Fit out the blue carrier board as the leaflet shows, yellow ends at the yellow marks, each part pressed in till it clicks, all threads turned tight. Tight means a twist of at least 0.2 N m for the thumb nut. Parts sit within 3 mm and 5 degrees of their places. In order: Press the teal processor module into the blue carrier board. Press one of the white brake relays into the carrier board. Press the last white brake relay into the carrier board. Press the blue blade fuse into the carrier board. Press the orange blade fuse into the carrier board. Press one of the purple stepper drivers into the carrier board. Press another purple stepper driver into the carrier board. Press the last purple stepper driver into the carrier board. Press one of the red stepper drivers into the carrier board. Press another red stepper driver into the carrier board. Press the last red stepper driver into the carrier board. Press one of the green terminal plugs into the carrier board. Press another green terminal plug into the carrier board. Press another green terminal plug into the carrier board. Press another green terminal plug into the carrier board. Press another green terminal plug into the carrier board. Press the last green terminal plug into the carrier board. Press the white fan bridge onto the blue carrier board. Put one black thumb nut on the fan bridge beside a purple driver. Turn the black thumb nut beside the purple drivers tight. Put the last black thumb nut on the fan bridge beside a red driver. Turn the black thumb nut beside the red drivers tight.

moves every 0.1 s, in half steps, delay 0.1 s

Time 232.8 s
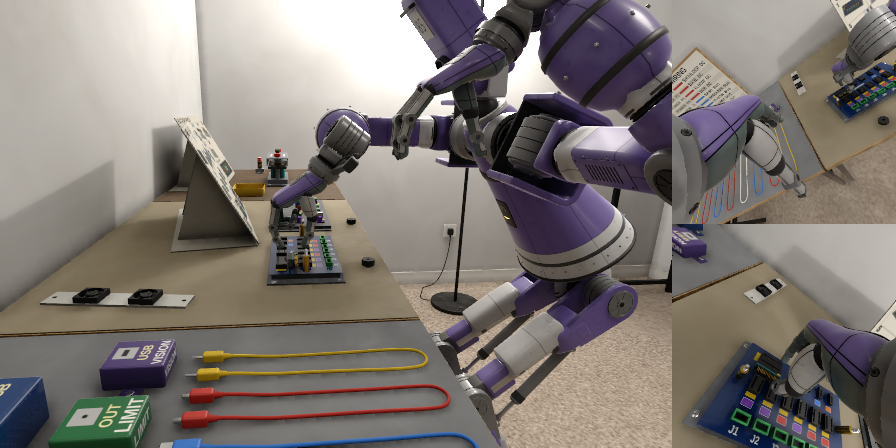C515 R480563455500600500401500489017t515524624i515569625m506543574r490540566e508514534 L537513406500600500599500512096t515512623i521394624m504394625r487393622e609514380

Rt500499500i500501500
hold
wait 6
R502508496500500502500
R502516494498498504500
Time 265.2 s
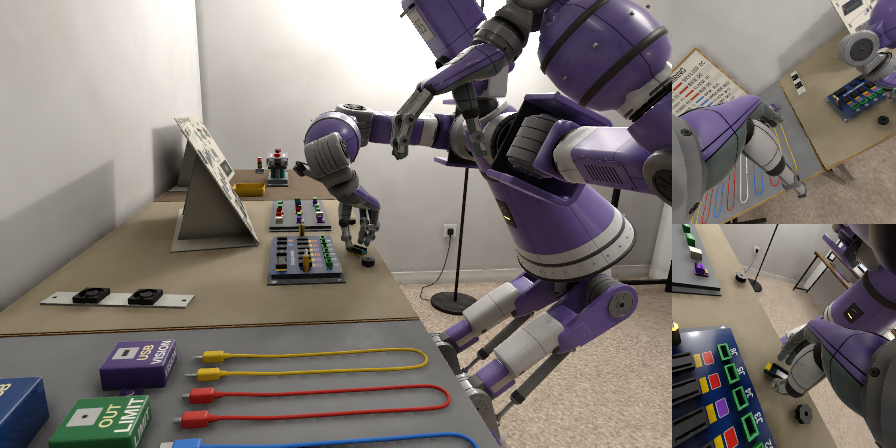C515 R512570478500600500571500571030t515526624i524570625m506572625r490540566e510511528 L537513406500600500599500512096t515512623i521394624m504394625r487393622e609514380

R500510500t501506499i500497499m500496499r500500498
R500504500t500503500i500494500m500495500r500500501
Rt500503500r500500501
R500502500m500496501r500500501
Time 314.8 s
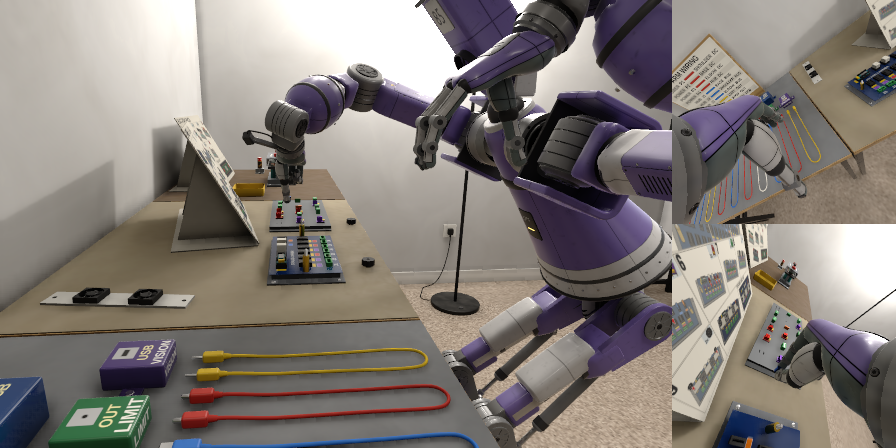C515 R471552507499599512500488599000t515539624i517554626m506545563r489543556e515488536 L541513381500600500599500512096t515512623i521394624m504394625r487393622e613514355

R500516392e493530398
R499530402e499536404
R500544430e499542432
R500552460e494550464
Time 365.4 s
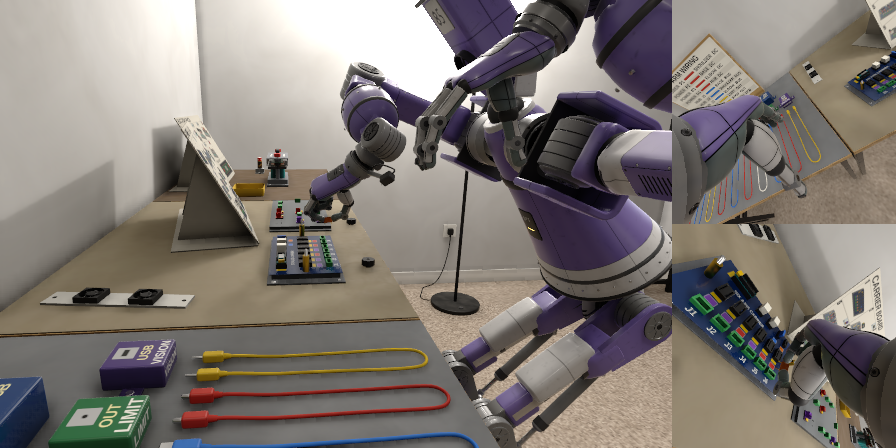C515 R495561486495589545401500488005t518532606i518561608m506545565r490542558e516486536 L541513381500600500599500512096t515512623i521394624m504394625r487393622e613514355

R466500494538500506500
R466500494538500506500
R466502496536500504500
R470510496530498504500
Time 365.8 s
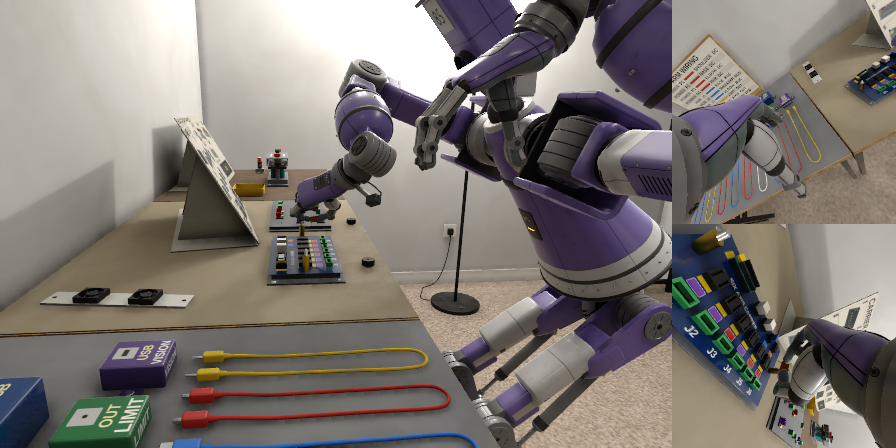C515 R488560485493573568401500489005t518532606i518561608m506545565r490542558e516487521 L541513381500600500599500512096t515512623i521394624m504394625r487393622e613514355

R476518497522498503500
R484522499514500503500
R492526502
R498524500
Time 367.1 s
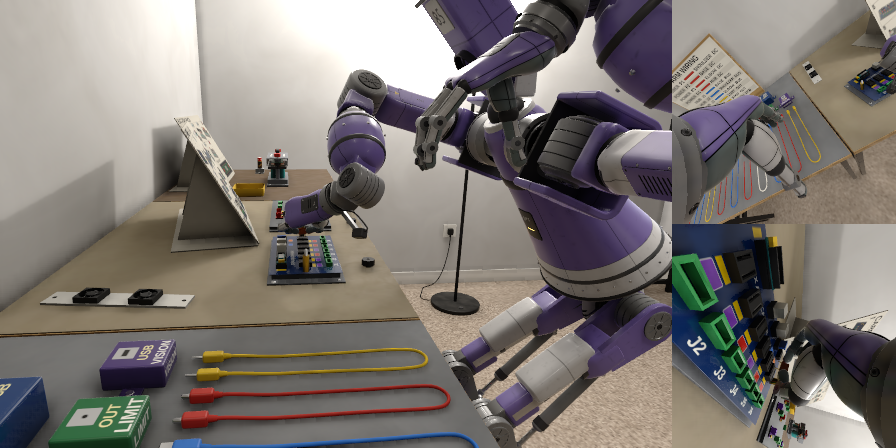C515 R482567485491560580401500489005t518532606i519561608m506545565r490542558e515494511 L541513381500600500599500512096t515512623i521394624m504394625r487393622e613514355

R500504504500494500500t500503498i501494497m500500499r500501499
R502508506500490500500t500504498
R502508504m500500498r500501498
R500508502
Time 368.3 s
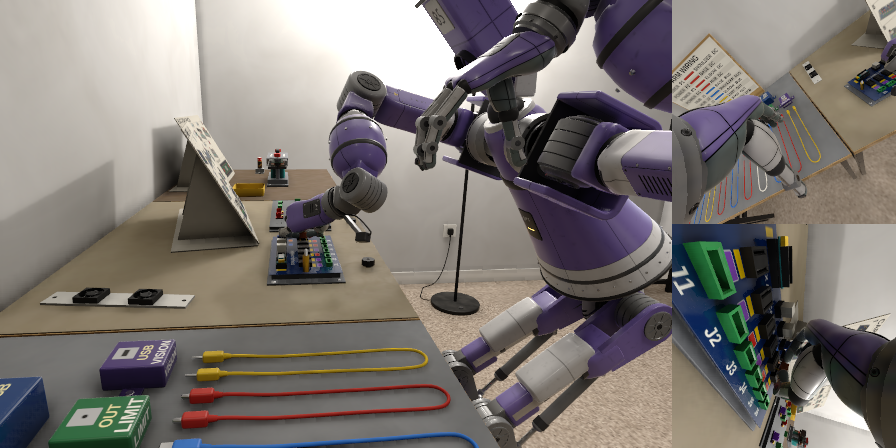C515 R482569485488560579401500484005t518532607i519561607m506545563r489543556e514495512 L541513381500600500599500512096t515512623i521394624m504394625r487393622e613514355

R500502496
R500502496e496512504
R500502494e494518506
R500502496e496512506
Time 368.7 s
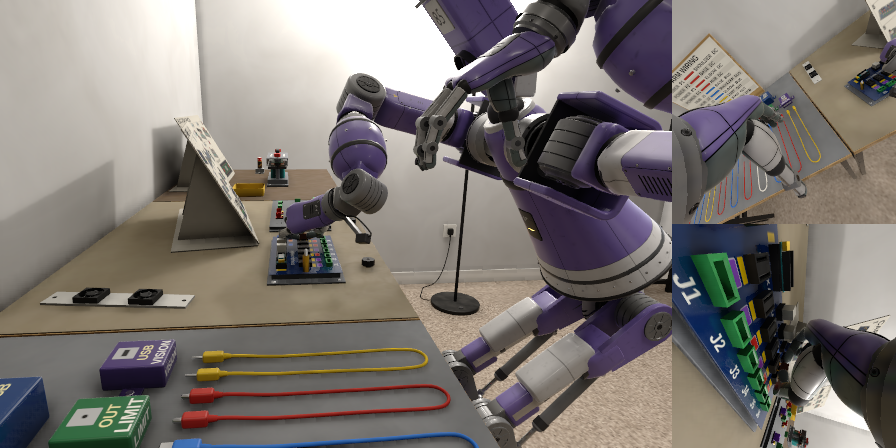C515 R482570485488560579401500485006t518532607i519560607m506545563r489543556e514496512 L541513381500600500599500512096t515512623i521394624m504394625r487393622e613514355

R500502498e498506502
hold
R500502500
R500502502500498500500
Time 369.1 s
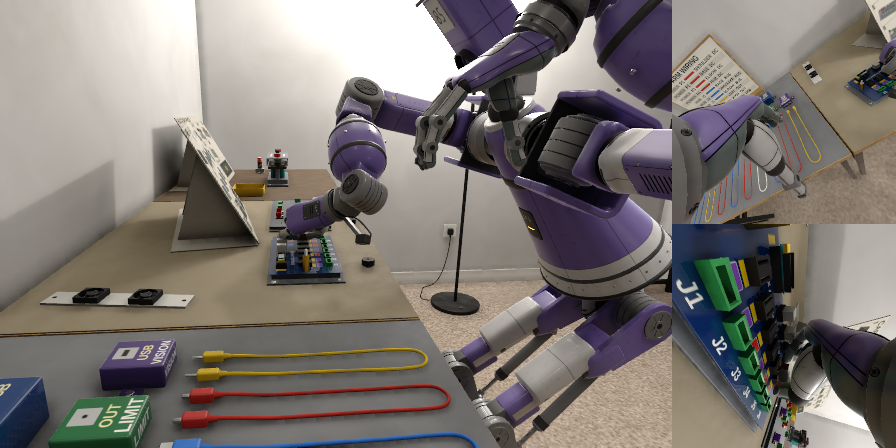C515 R482570484488560579401500485006t518532607i519561607m506545563r489543556e513498512 L541513381500600500599500512096t515512623i521394624m504394625r487393622e613513355

R500502500
hold
hold
hold
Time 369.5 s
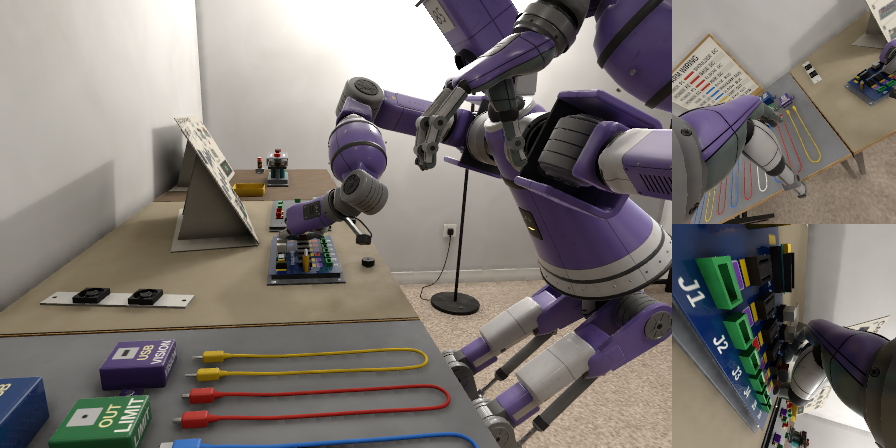C515 R482570484487560579401500484006t518532607i519561608m506545563r489543556e513498512 L541513381500600500599500512096t515512623i521394624m504394625r487393622e613514355

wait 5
Rt500502499i500497499
Rt500500499i500499500
Rt500499500i500501500
Rt500498500i500502500
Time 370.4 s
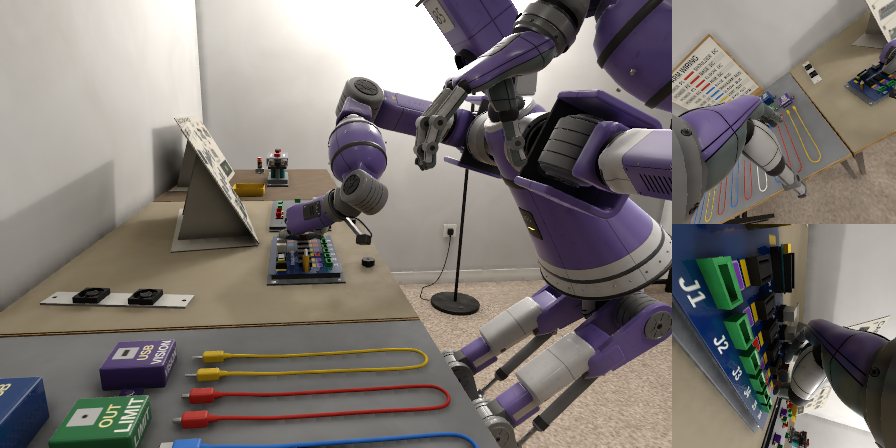C515 R482570484487560579401500484006t518532606i518561608m506545563r489543556e513498512 L541513381500600500599500512096t515512623i521394624m504394625r487393622e613514355

Rt500497501i500503500
Rt500496500i500504500
Rt499494501i499509500m500499504r500498504
Ri499509500m500498507r500499505
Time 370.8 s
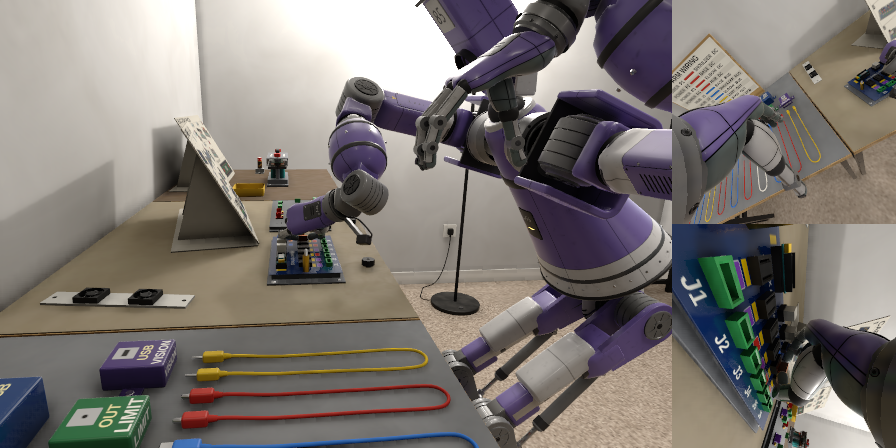C515 R482570484487560579401500484011t518528607i518564608m506545563r489543556e513498512 L541513381500600500599500512096t515512623i521394624m504394625r487393622e613514355

Rt500497500i499508500m500499509r500499505
Rt500499499i499505500r500499506
Rm500501504
Ri499501500m500500503r500499504
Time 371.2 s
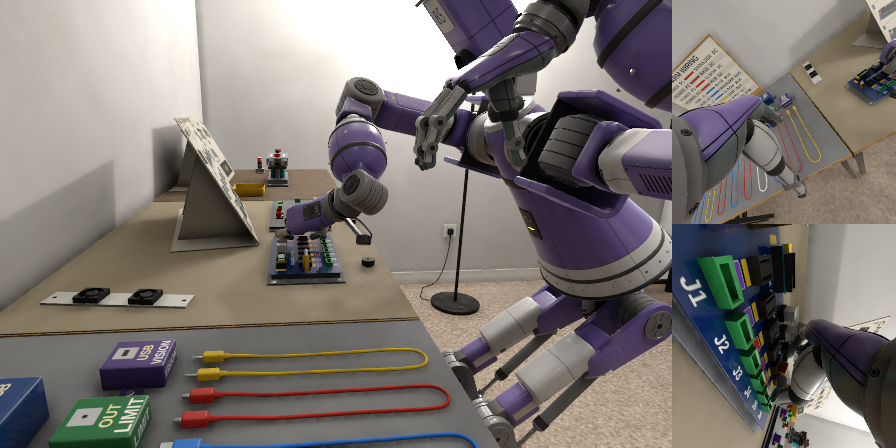C515 R482570484487560579401500484019t517524606i517573608m506543572r490541564e513498512 L541513381500600500599500512096t515512623i521394624m504394625r487393622e613514355

R500494498i500499500
R500482498
R500470500i500497500
R500462500
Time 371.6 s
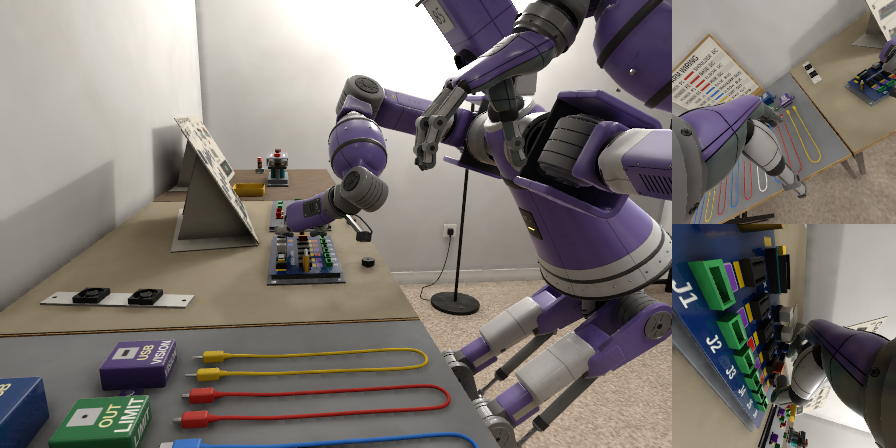C515 R482567484487560579401500484019t517524606i517572608m506543574r490540565e514497513 L541513381500600500599500512096t515512623i521394624m504394625r487393622e613514355

R500464500496504502500i500498500
R500474500490508503500
R500484500484514505500i500499500
R498488502478520507500
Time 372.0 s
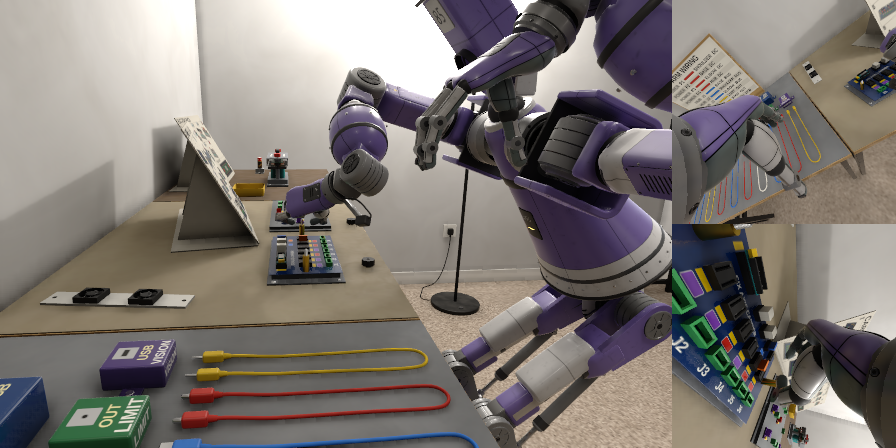C515 R482561484489564576401498488017t517524606i517570608m506543574r490540565e514492515 L541513381500600500599500512096t515512623i521394624m504394625r487393622e613514355

R498488502474522509500
R498488502472524509500
R500488500472524509500
R500490502472524509500
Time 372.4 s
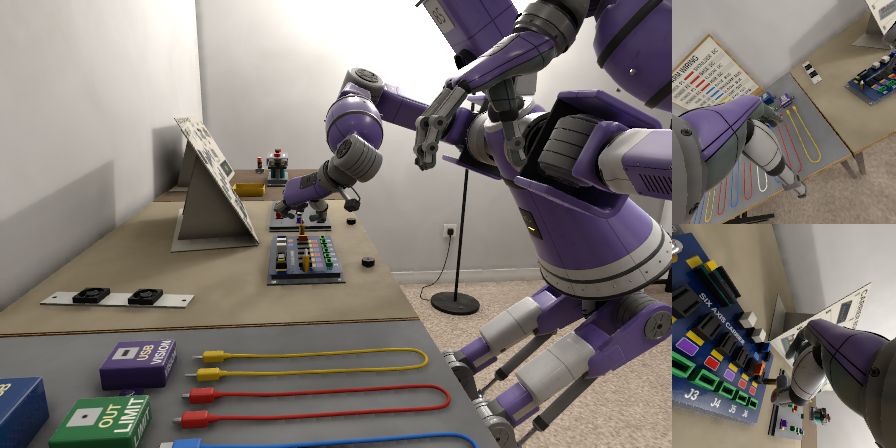C515 R482559484498579561401491508017t517524606i517569608m506543574r490540565e514492521 L541513381500600500599500512096t515512623i521394624m504394625r487393622e613514355

R500490502472522509500
R500490502472522509500
R500490502472524509500
R500490502470524508500
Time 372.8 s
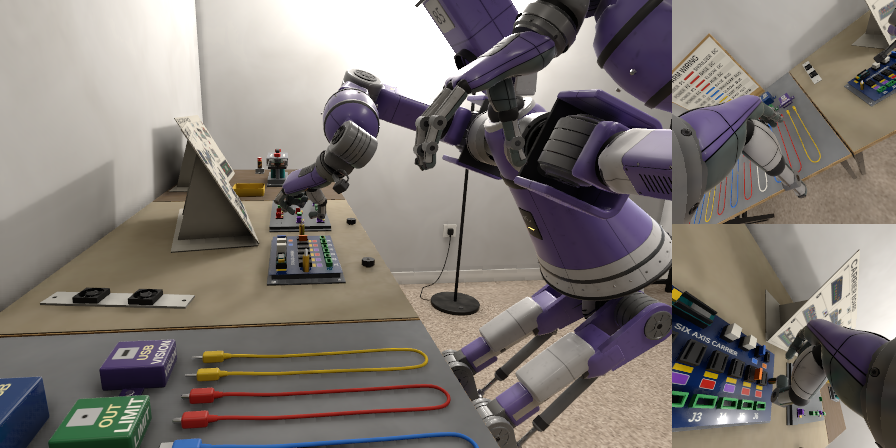C515 R483557483501589546404488525017t517524606i517569608m506543574r490540565e514492525 L541513381500600500599500512096t515512623i521394624m504394625r487393622e613514355

R500490502472522509500e505486522
R502490502472524509500e509476520
R502490502472524509500
R502492502472524509500
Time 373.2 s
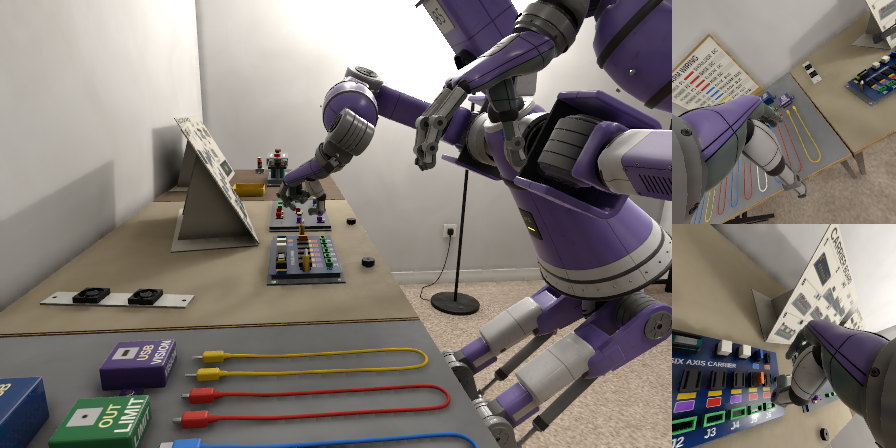C515 R483556483501597525411489544017t517524606i517569608m506543574r490540565e514489531 L541513381500600500599500512096t515512623i521394624m504394625r487393622e613514355

R502492504474522509500
R502494502478518507500
R500494500484512505500
R500498500492506502500
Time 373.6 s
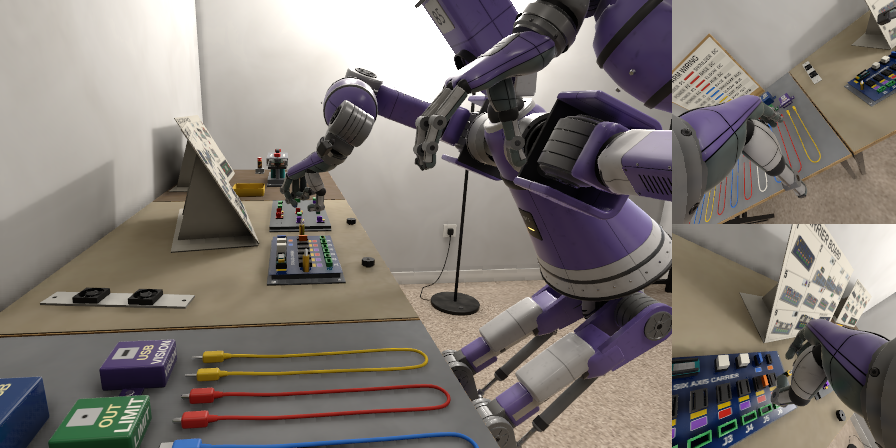C515 R483554483498600507419494558017t517524606i517569608m506543574r490540565e515490536 L541513381500600500599500512096t515512623i521394624m504394625r487393622e613514355

hold
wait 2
Rt500500501i500501502
Rt501495509i498508511
Rt502482517i497522517
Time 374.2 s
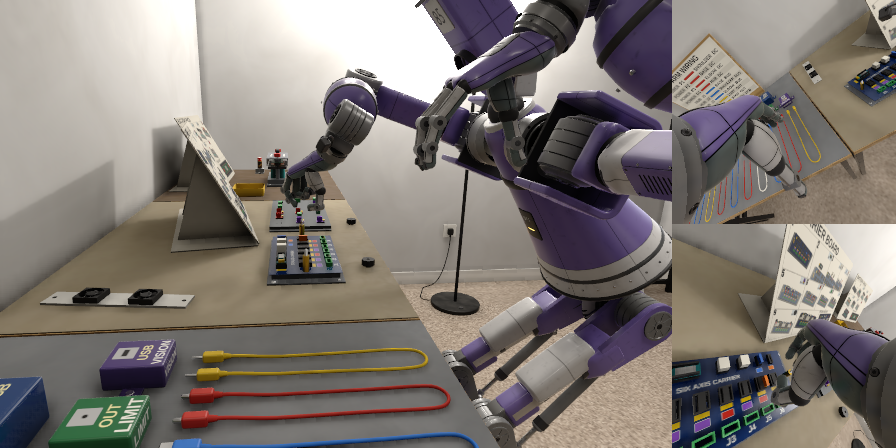C515 R483554483497600505420495560017t517524607i517570609m506543574r490540565e515490538 L541513381500600500599500512096t515512623i521394624m504394625r487393622e613514355

Rt499470516i498529514
Rt498470508i500523506
Rt498481501i501512500
Rt498491498i501506498
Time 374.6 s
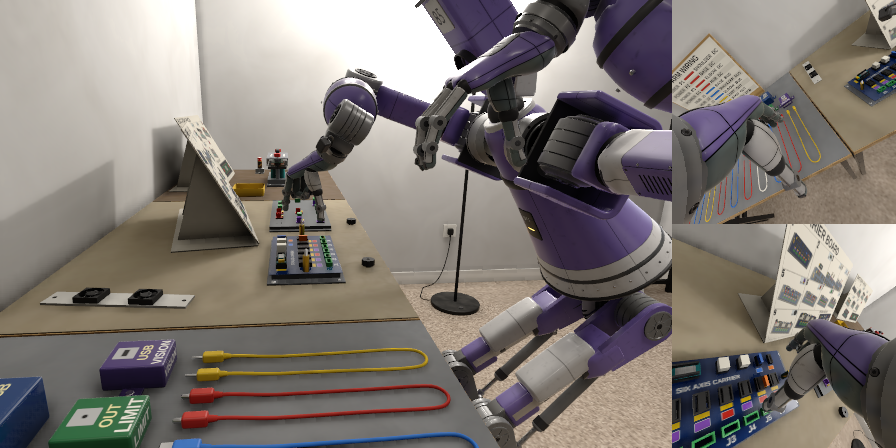C515 R483554483497600505420495560064t516493624i514601625m506543574r490540565e515490538 L541513381500600500599500512096t515512623i521394624m504394625r487393622e613514355

hold
hold
hold
hold
R500504500500512502500t500511501i500495500
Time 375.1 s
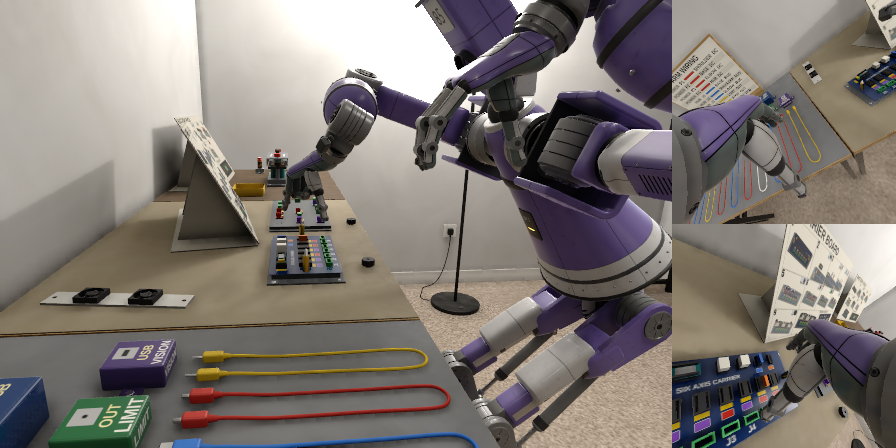C515 R483554483497600505420495559069t515488623i515601625m506543574r490540565e515490538 L541513381500600500599500512096t515512623i521394624m504394625r487393622e613514355

R500508500502526502500t500517501i500490500e500492470
R500510500502532502500t500516501i500490500e502484458
R500510500502536502500t500514501
R500512500502538502500t500514500i500494499
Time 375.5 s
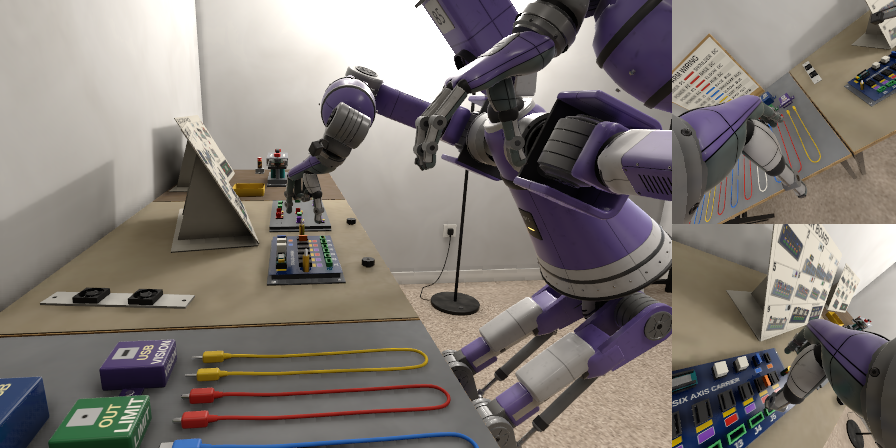C515 R483555483497600506430493571049t515502624i515591626m506543574r490540565e515488533 L541513381500600500599500512096t515512623i521394624m504394625r487393622e613514355

R500512500502538502500t500513500i500489500
R500510498504538502500t500510500i500489500e498508462
R500510498504538502500t500509500i500488500e502498456
R498510500502538502500t500508500i500488500e502500462
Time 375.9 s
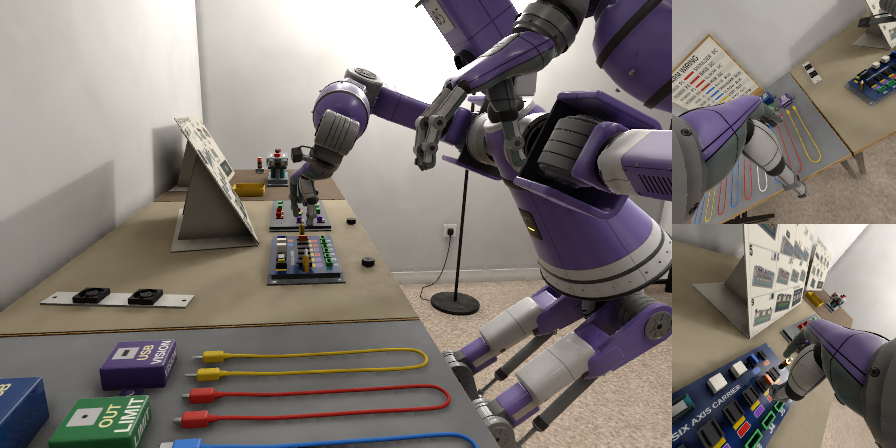C515 R483558483498600509453491588030t515517624i515581626m506543574r490540565e514491525 L541513381500600500599500512096t515512623i521394624m504394625r487393622e613514355

R500510500502536502500t500508500i500488500
R500512500502538502500t500500499i500497500
R500512500502538502500t501506499i501493499m500500498r500500499e499514474
R500510500502534502500t500502500i500497500m500501500r500500501e504502470
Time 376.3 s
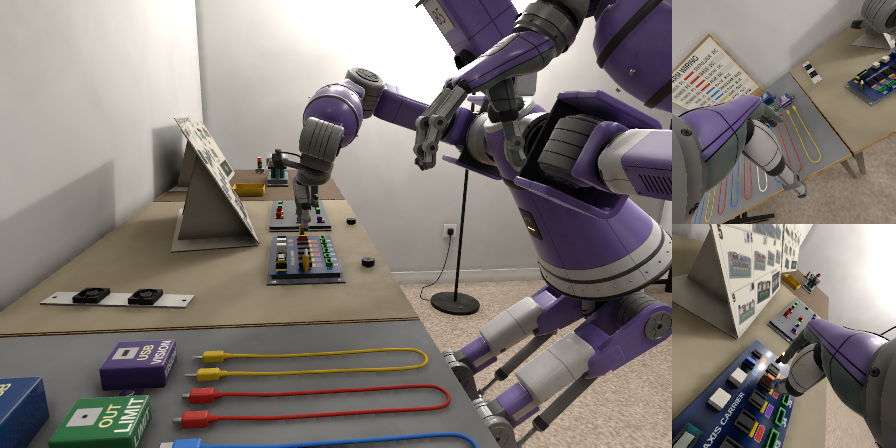C515 R483560483499599511479489597015t515525624i515568626m507543574r490540565e514492518 L541513381500600500599500512096t515512623i521394624m504394625r487393622e613514355

R500508498502528504500e503502474
R500504500502518502500t500499500
Rt500505499i500494498m500500499r500500499
Rt500501500i500499500m499500500r501500500
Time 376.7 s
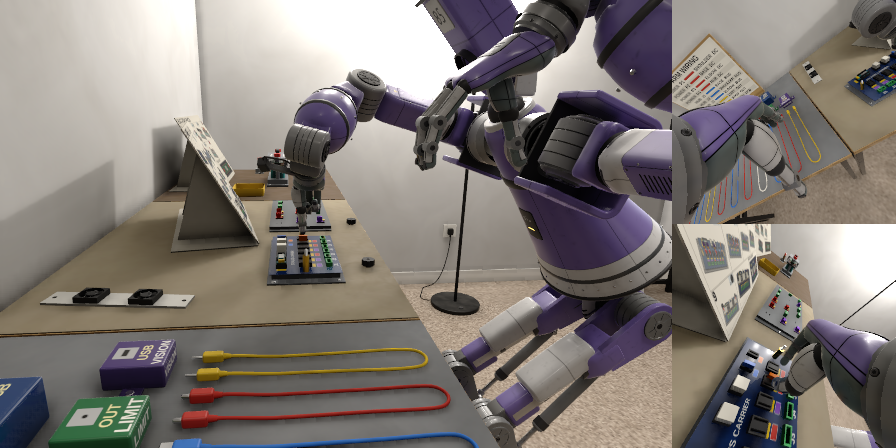C515 R483561483499599513500487599013t515527624i515566626m507544574r490540566e514493513 L541513381500600500599500512096t515512623i521394624m504394625r487393622e613514355

Ri500501500
Rm500500501
hold
hold
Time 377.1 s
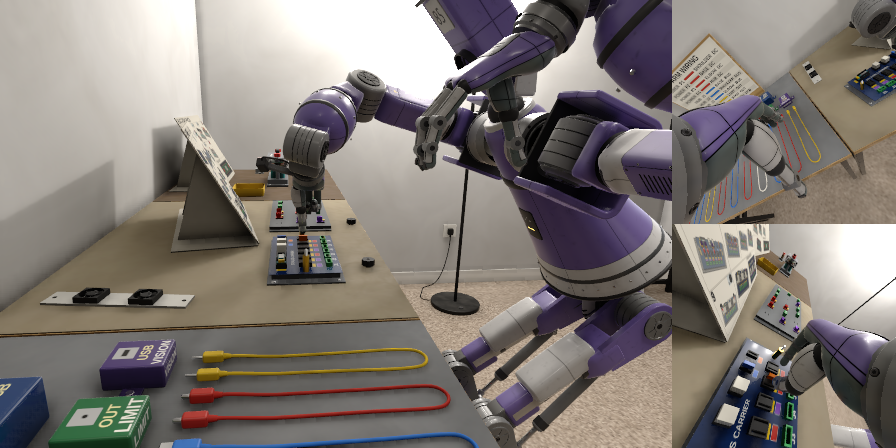C515 R483562483499599513500487599011t515528624i516565625m506544574r491540566e514493514 L541513381500600500599500512096t515512623i521394624m504394625r487393622e613514355

R500508500t500501500i500499500
R500514500t500506499i500494499m500500499r499500499
R500520500t500502500i500499500m499500500r499500500
R500522500498500500500t500505499i500495499m500500499r500500499
R500520500t500499501i500501501m500500501r500500501
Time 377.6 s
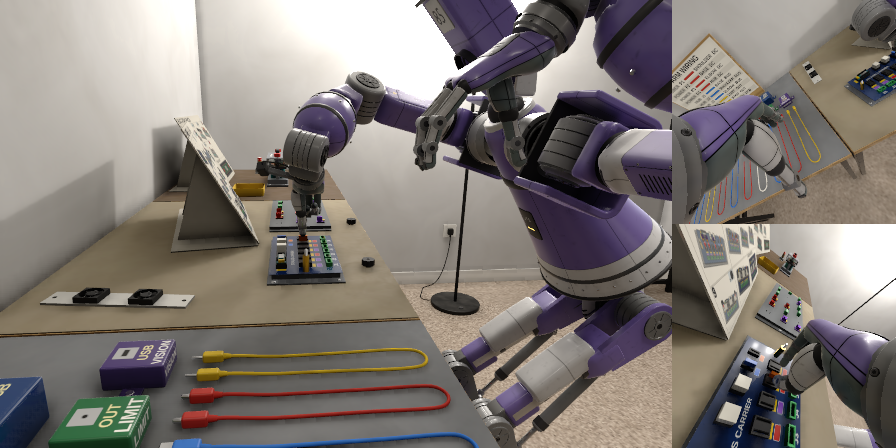C515 R483564483499599513500487599006t515532624i516562625m506544574r490540566e514495513 L541513381500600500599500512096t515512623i521394624m504394625r487393622e613514355

R500512500t500500501i500499500
R500506500t500502501i500497501
R500504500t500505500i500495500
R500504500t500506500i500495500
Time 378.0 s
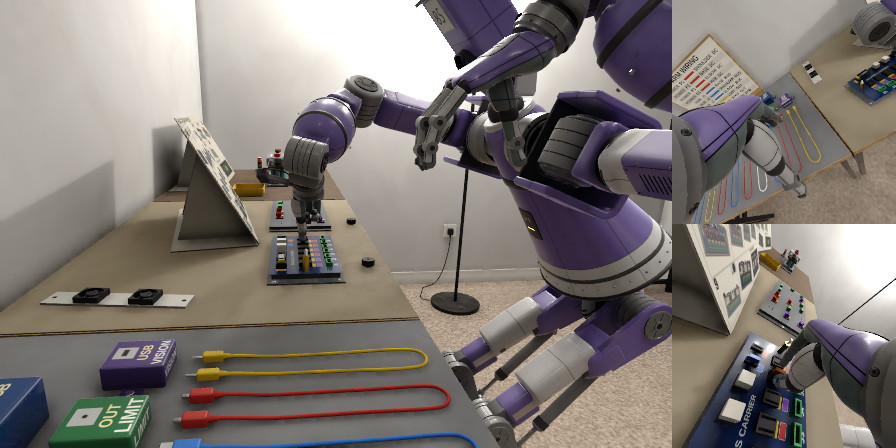C515 R483567483500599512500488599006t515532625i516561625m506544575r490540566e514496513 L541513381500600500599500512096t515512623i521394624m504394625r487393622e613514355

Rt500501500i501494500
Rt500501499i501495500
Ri501494500
R500500500t500507498i500496498m500500499r500500499
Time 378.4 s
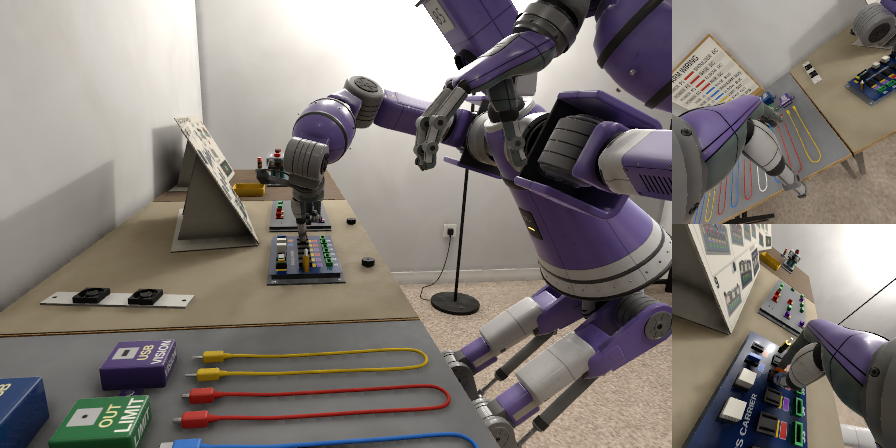C515 R483567483500599512500488599001t515533625i516554626m506544575r490540567e513497513 L541513381500600500599500512096t515512623i521394624m504394625r487393622e613514355

R500498500t501512497i501493497m500500497r500500497
Rt502516496i502490495
Rt501516496i502490496m500500497r500500497
Rm500500497r500500497
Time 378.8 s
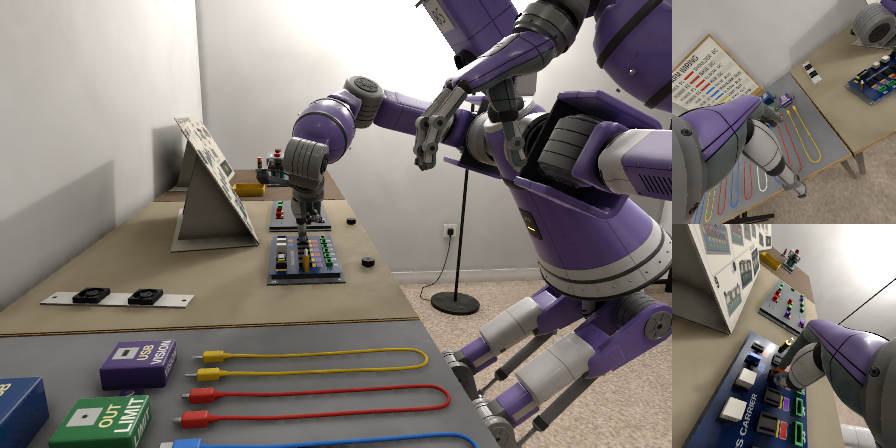C515 R483568482500599512500488599000t515534625i517553625m506544572r490540564e513497513 L541513381500600500599500512096t515512623i521394624m504394625r487393622e613514355

Rm500500497r500500497
R500496502m500500497r500500497
R500486502t501514495i501491496m500500497r500501497
R498470502m500500497
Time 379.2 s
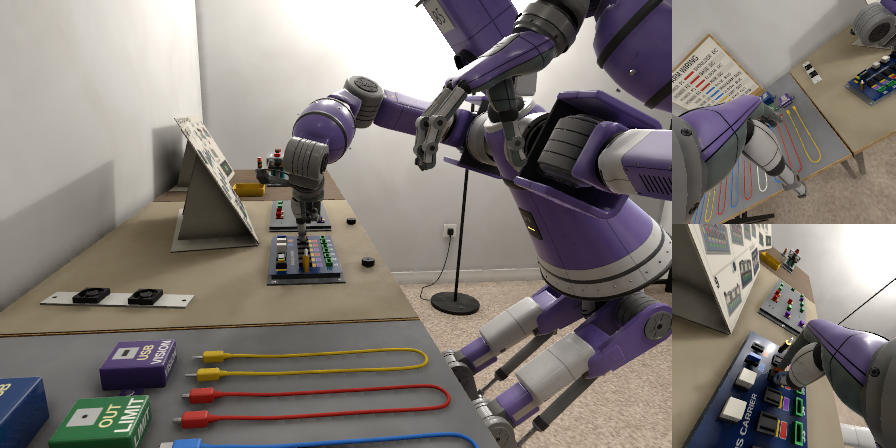C515 R483567482500599511500489599000t515534625i517553625m506544569r490540561e513497513 L541513381500600500599500512096t515512623i521394624m504394625r487393622e613514355

R496448502t501511497i501491497m500500497r500501497
R488434507m500500497
R471442515i502489496m500500497r500501498
R457462522m500501498
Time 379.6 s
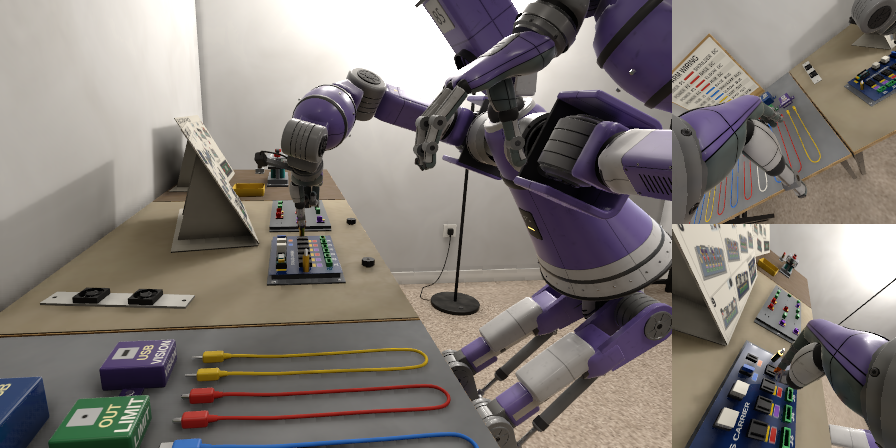C515 R482558483499599512500488599000t514538624i516553625m506544565r490542557e515492515 L541513381500600500599500512096t515512623i521394624m504394625r487393622e613514355

R451498526
R457528524i501491497m500501499r500501499
R471548515
R484552507
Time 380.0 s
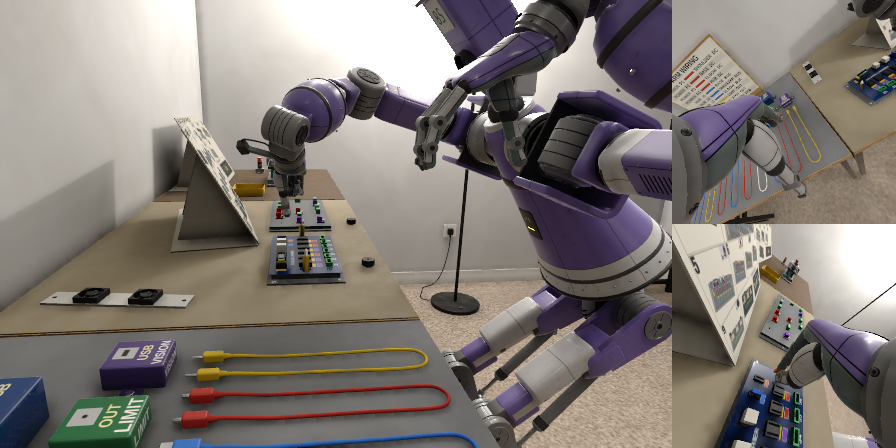C515 R472556488500599512500488599000t514537625i517553625m506545563r490543556e514493516 L541513381500600500599500512096t515512623i521394624m504394625r487393622e613514355

R494540502
R498526502t503510497i502489496
R500512500
hold
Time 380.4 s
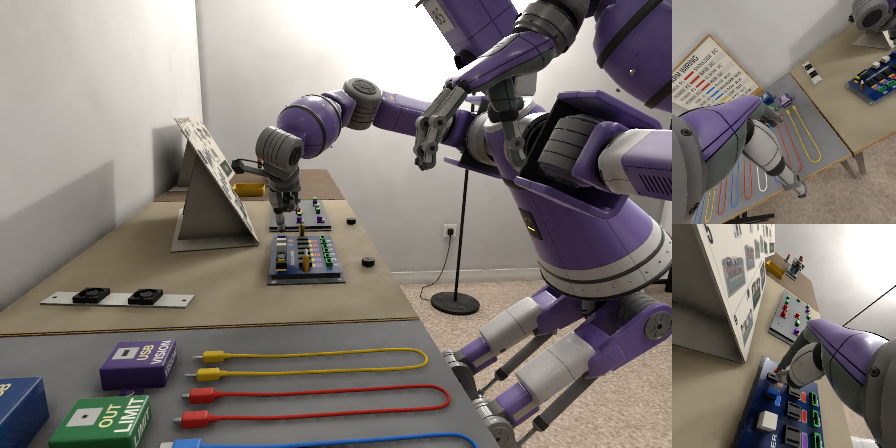C515 R470564489500599512500488599000t514537625i516553625m507545563r490543556e513498515 L541513381500600500599500512096t515512623i521394624m504394625r487393622e613514355

hold
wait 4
R502502500
R502506500
hold
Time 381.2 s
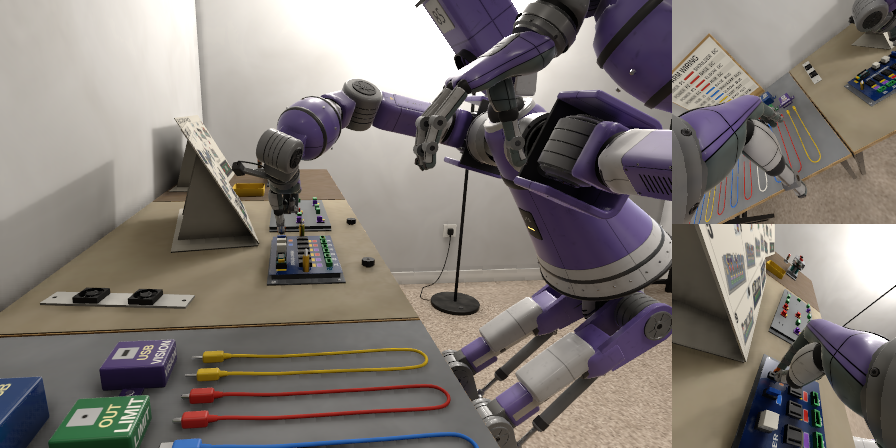C515 R470565489499599512500488599000t515537625i517553625m507545563r490543556e513498515 L541513381500600500599500512096t515512623i521394624m504394625r487393622e613514355

hold
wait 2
R502500500
hold
hold
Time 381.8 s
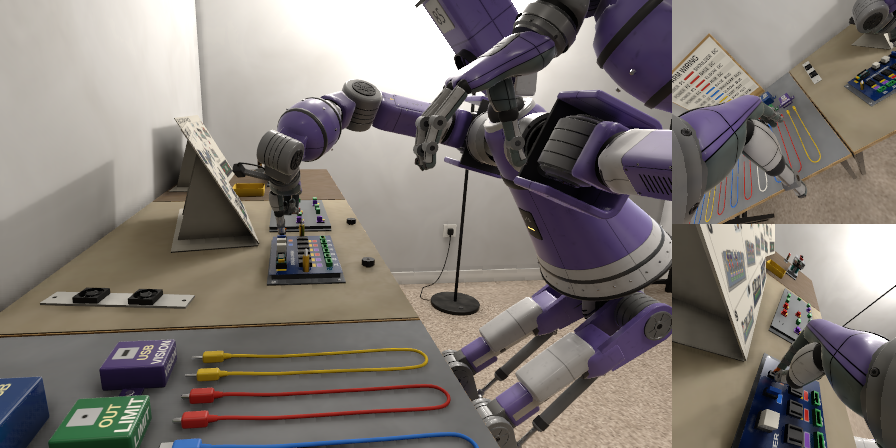C515 R471566489500599512500488599000t515537625i517553625m507545563r490543556e513499515 L541513381500600500599500512096t515512623i521394624m504394625r487393622e613514355

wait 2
R498500500
hold
Rt501510497i502490496
hold
